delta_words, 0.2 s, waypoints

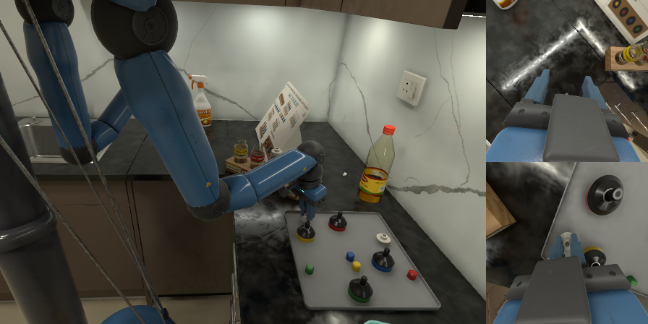R 230 582 740, 14 99 10, 59 0 -80, 16. L -230 430 1117, 44 79 42, 70 0 -72, 66. Base. Camera 616, 2 48 88, 100 -5 0

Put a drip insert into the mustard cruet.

R left 5 up 51 away 8 tipaway 0 close 2 L right 1 up 1 B500500499
